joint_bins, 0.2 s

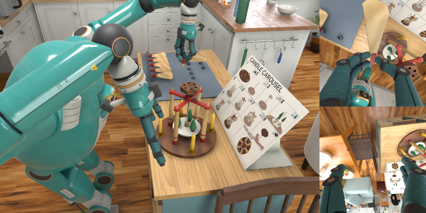R joints 97 127 -39 124 121 -93 -57, 334 -387 339, 34 0 -94, 0 100 0, 126, tips 0 -75 146, 12 74 147, -12 74 147. L joints 128 56 -74 91 -66 102 4, 478 104 292, -2 -1 -100, 47 -88 0, 9, tips 0 13 145, 12 -13 147, -12 -12 146. Torso joints 428. Base. Camera 304 -802 728, 7 80 -60, 100 -8 1

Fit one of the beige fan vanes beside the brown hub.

128 128 128 128 128 128 128 255 128 128 128 128 128 128 128 128 128 139 96 123 97 128 128 138 0 128 128 128 128 128 128 128 128 128 128 128 128 128
